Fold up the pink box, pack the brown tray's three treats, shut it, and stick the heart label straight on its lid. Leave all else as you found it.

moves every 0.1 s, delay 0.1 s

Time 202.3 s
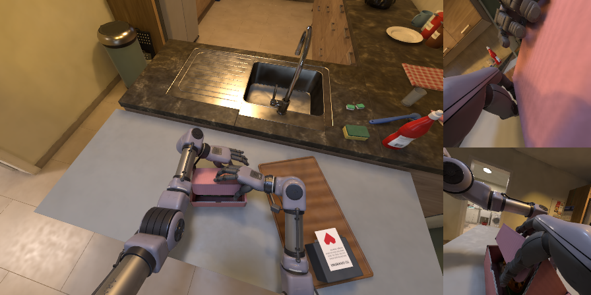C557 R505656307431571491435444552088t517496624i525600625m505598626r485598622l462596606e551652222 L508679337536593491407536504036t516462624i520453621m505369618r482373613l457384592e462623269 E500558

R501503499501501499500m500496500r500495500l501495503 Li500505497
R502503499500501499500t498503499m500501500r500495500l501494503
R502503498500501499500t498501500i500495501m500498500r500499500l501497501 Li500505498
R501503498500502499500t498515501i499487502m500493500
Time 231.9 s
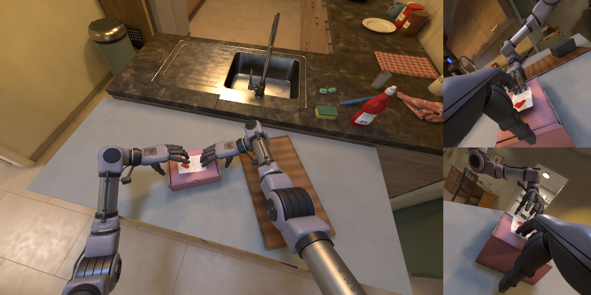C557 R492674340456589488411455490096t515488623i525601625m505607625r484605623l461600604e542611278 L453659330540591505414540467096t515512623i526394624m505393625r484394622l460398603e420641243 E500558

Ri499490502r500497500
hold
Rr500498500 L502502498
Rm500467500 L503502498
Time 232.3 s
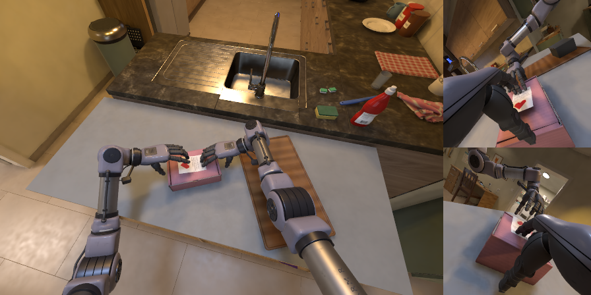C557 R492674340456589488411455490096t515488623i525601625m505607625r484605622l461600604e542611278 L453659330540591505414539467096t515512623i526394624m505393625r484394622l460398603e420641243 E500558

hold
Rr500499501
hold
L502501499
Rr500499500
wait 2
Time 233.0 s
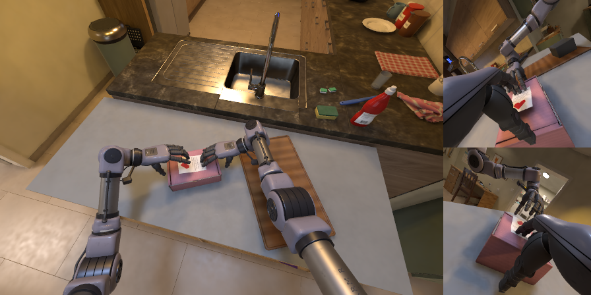C557 R492674340456589488411455491096t515488623i525601625m505607625r484605622l461600604e542611278 L453659330540591506414539467096t515512623i526394624m505393625r484394622l460398603e420641243 E500558

hold
Rr500499500
Rr501500500
hold
hold
hold
Rr500501500
hold
Rm500467499
hold
hold
hold
Rr500499500
Rm500467500
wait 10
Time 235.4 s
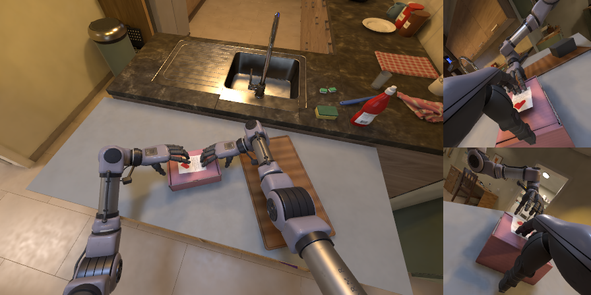C557 R492674340456589488411455491096t515488623i525601625m505607625r484606622l461600604e542611279 L453659330540591506414539467096t515512623i526394624m505393625r484394622l460398603e420641243 E500558

hold
hold
Rr500500501
hold
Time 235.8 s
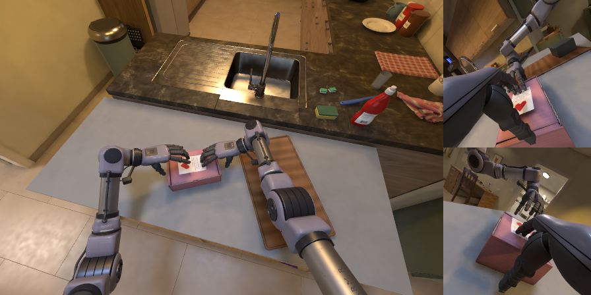C557 R492674340456589488411455491096t515488623i525601625m505607625r484606622l461600604e542611279 L453659330540591506414539467096t515512623i526394624m505393625r484394622l460398603e420641243 E500558

Rm500468500
Rr500499500
hold
hold
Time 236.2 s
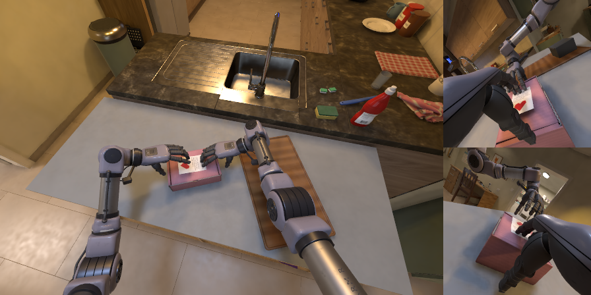C557 R492674340456589488411455491096t515488623i525601625m505607625r484607622l461601604e542611279 L453659330540591506414539467096t515512623i526394624m505393625r484394622l460398603e420641243 E500558

hold
Rr500499500
hold
hold
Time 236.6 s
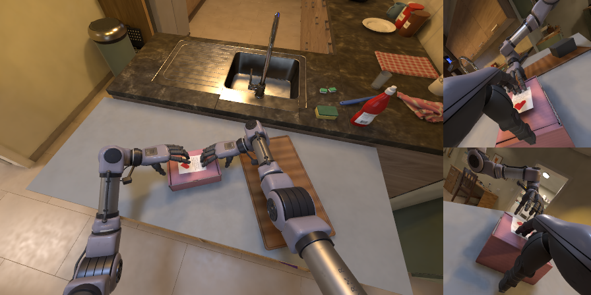C557 R492674340456589488411455491096t515488623i525601625m505607625r484606622l461601604e542611279 L453659330540591506414539467096t515512623i526394624m505393625r484394622l460398603e420641243 E500558

hold
hold
R507514497 L504512500
R506513497m500468501 L507523501
R506513497r500499500 L508526500
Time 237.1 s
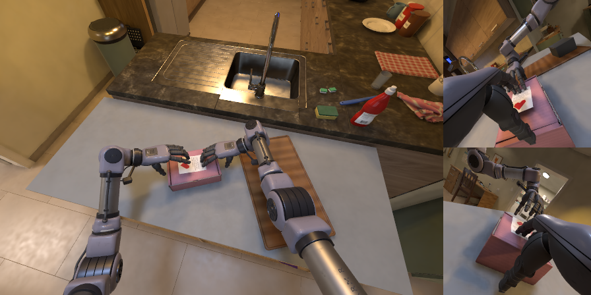C557 R492674340456589488411455491096t515488623i525601625m505607625r484606622l461601604e542611279 L454661330540592506414539467096t515512623i526394624m505393625r484394622l460398603e421641243 E500558

R505513497 L507525500
R504512497 L506521500
Ri499491502 L505517500
R504512497i499491502m500470500r500501500 L504516499t501493502
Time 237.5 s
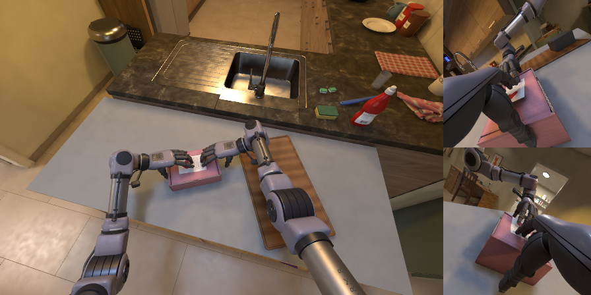C557 R492674340456589488411455491096t515488623i525600626m505606625r484606622l461601604e542611278 L455671331540592505414539467096t515517621i526394624m505393625r484394622l460398603e425642243 E500558

L503514499t501492503
R506512498i499493501m500472500 L498512497t500491503m500502501
R508512498m500473501 L494510496t500490503m500504502
R508512498m500473501 L491508495t500491503m500507502r500504501
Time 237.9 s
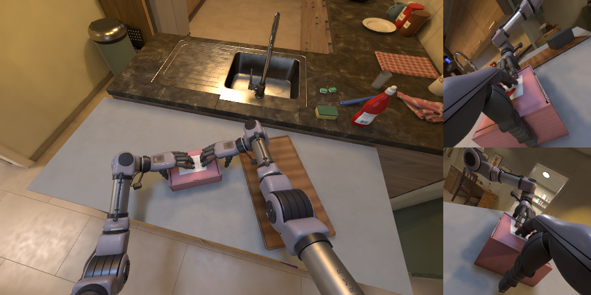C557 R492674340457589488411455491096t515488623i525598626m505604625r484607622l461601604e541612278 L455674331541591507415541468096t515516622i526393624m505388624r484390621l460398603e424642243 E500558

R509511498i499492502m500473501 L488507495i500504501m500510502r501507502
R509511498i499491502 L486507494i500505502m500512503r501509502
R509511498i499492502 L486506494t500501500m500513503r501509502
R509511498 L486506494t500504499i500505502m500514503r501509502
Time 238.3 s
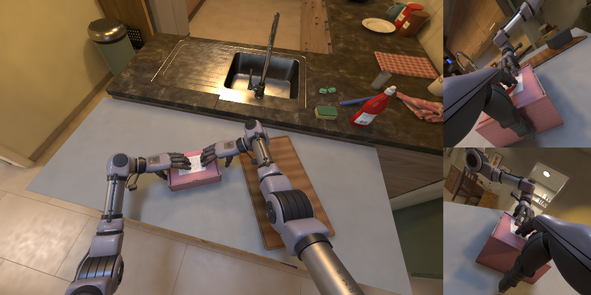C557 R493674340457590488411456491096t515488623i525599626m505606626r484607622l461601604e541612277 L451675330542591507415542468096t515507625i526392623m505387624r484390620l460398603e420642242 E500558

R510511498 L487506494t500504499m500515503
R510510498 L486506493t500503499m500516502r501508503
R508509498i499493501m500473500 L487506493m500516502
R508504497 L490501494m500516503
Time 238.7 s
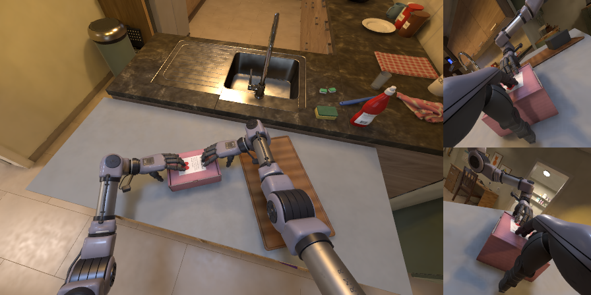C557 R494674341458590488410456491096t515488623i525599626m505606626r484607622l461601604e542612277 L446674329542590507415542468096t515511623i526394624m505389624r484393621l460398603e416641241 E500558

R508496497 L494494495m500516503r501507502
R506490496m500478500 L496486495i500501500m500514502
R506482497i501507499m500487500 L495479496i500498499r500499500
R509469495i501511498m500494500 L491467495m500496499r500495499
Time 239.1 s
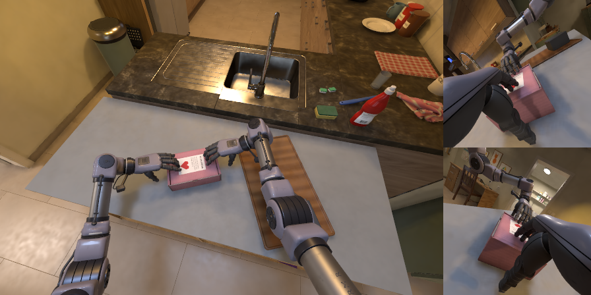C557 R496671340460591488409459492086t515488623i525593627m505586626r484607622l461601604e542617274 L442671327541591506415540467096t515512623i526397625m505404627r484400623l460398603e413640240 E500558

R514461489i501510498m500517501 L486460490m500489499r499495498
R519463479m500522500 L480463480i500499500m500489499
R522469470m500521498 L478470472m500494499
R524474465i500502499 L477474467r500499500
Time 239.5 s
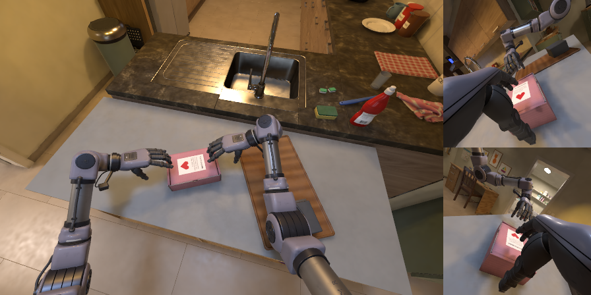C557 R502655335461591488408460492096t515488623i526603625m505596627r484607622l461601604e543627266 L436655323540592506414539467096t515512623i526395624m505396626r484395622l460398603e402636235 E500558

R522478467 L478478467
R514487479 L486487479
R505496492
hold
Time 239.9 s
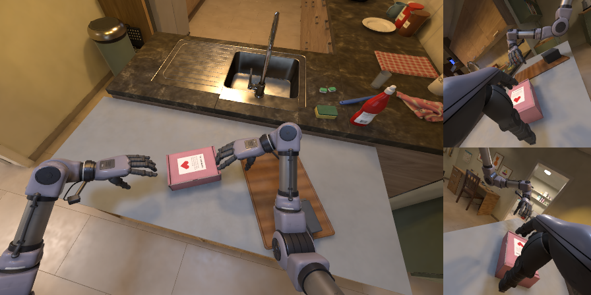C557 R511646323462592488408461493096t515488623i525601626m505606625r484607622l461601604e548636258 L428646310540592506414539467096t515512623i526395624m505394625r484394622l460398603e383625223 E500558

hold
hold
hold
L499500500
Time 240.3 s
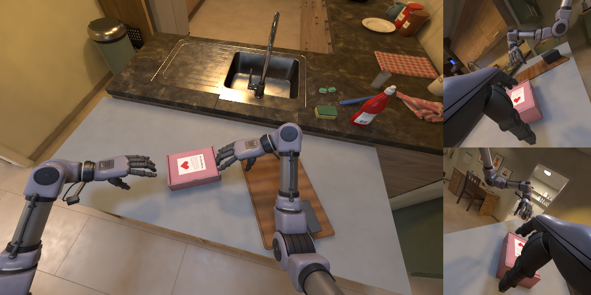C557 R511646323461591487409460492096t515488623i525601626m505606625r484607622l461601604e548636258 L428646310540591505414540467096t515512623i526395624m505394625r484394622l460398603e383626223 E500558

R500501500 L498500500
hold
hold
hold
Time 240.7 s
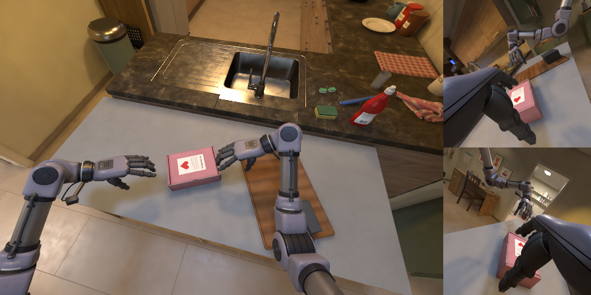C557 R511646323461591487409460492096t515488623i525601626m505606625r484607622l461601604e548636258 L427646310540591505414540467096t515512623i526395624m505394625r484394622l460398603e383625223 E500558

hold
hold
hold
hold
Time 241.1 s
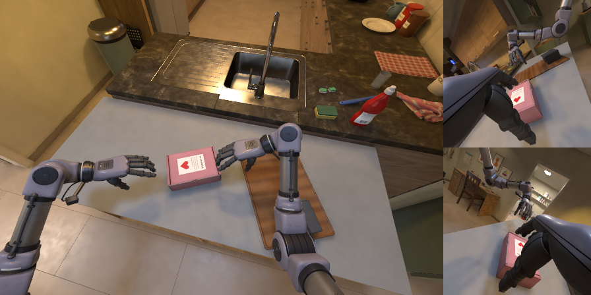C557 R511646323461591487409460492096t515488623i525601626m505606625r484607622l461601604e548636258 L428646310540591505414540467096t515512623i526395624m505394625r484394622l460398603e383625223 E500558

hold
hold
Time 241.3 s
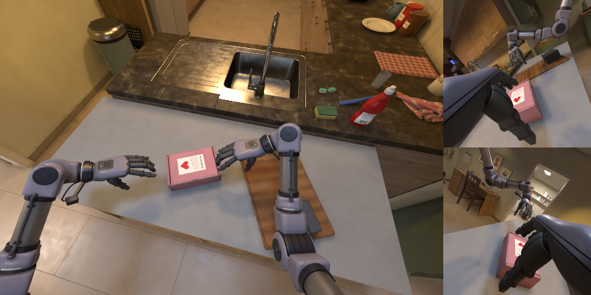C557 R511646323461591487409460492096t515488623i525601626m505606625r484607622l461601604e548636258 L428646310540591505414540467096t515512623i526395624m505394625r484394622l460398603e383625223 E500558

hold
hold
hold
hold
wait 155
done
